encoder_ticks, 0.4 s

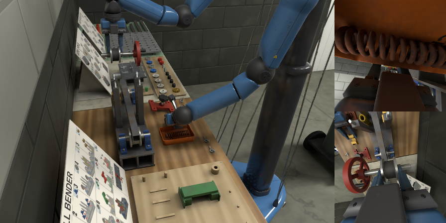R joints -5 38 79 0 -115 -86, 641 -169 335, 4 0 -100, 100 1 4, 41. L joints -13 8 53 58 -62 73, 418 -30 21, 1 -77 -64, 100 1 0, 45. Torso joints 845. Base. Camera 692 954 758, -21 -80 -56, -97 24 1
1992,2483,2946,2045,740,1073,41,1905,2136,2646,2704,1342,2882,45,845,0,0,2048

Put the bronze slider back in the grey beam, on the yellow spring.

1991,2486,2951,2045,729,1074,1,1908,2137,2644,2706,1337,2874,0,845,0,0,2048
